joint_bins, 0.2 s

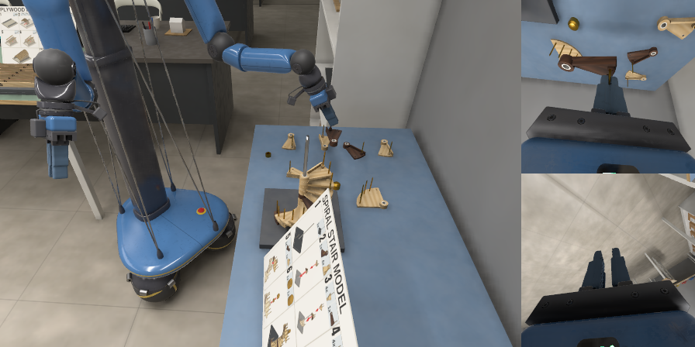R joints 26 -2 133 -17 -105 60, 396 -441 1059, 25 -43 -87, 96 -1 28, 16. L joints 5 20 79 -13 -72 25, 656 315 930, 44 25 -87, -49 87 0, 3. Torso joints 770. Base. Camera 1129 -614 1544, -50 59 -64, 77 64 -2

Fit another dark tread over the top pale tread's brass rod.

128 128 128 128 128 128 43 121 136 144 138 108 106 0 128 128 128 128
